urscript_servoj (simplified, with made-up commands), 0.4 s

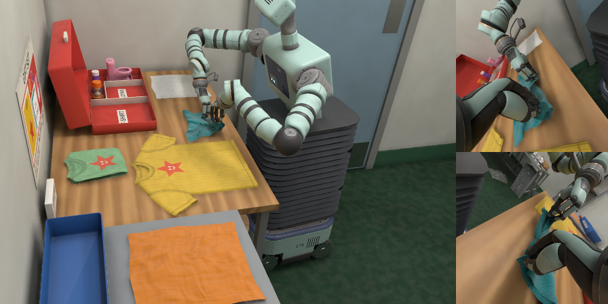R joints 82 63 -68 125 99 -58 11, 433 -58 793, 0 0 -100, 12 99 0, 0, tips 13 35 102, 17 48 104, 3 49 104. L joints 68 62 -43 130 104 -79 24, 429 84 837, -1 0 -100, -25 97 0, 0, tips 13 -35 103, 18 -48 105, 4 -48 105. Torso joints 120. Base. Camera 985 1469 1671, -34 -77 -55, -93 36 7
right: servoj([1.4336, 1.1036, -1.1899, 2.1822, 1.7264, -1.0048, 0.1938])
right: rq_move(254)
right: set_thumb([0.013, 0.035, 0.102])
right: set_index([0.017, 0.048, 0.104])
right: set_middle([0.003, 0.049, 0.104])
left: servoj([1.1795, 1.0873, -0.7444, 2.2731, 1.8154, -1.3708, 0.4262])
left: rq_move(255)
left: set_thumb([0.013, -0.035, 0.103])
left: set_index([0.018, -0.048, 0.105])
left: set_middle([0.004, -0.048, 0.105])
set_torso([0.120])
set_base([0.000, 0.000, 0.0000])

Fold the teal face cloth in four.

right: servoj([1.4736, 1.1231, -1.1736, 2.1923, 1.7848, -1.0271, 0.2026])
right: rq_move(255)
right: set_thumb([0.014, 0.042, 0.100])
right: set_index([0.017, 0.042, 0.102])
right: set_middle([0.004, 0.045, 0.103])
left: servoj([1.1956, 1.0759, -0.7445, 2.2457, 1.8580, -1.3805, 0.3757])
left: rq_move(254)
left: set_thumb([0.014, -0.044, 0.100])
left: set_index([0.017, -0.041, 0.102])
left: set_middle([0.004, -0.045, 0.103])
set_base([0.000, 0.000, 0.0001])
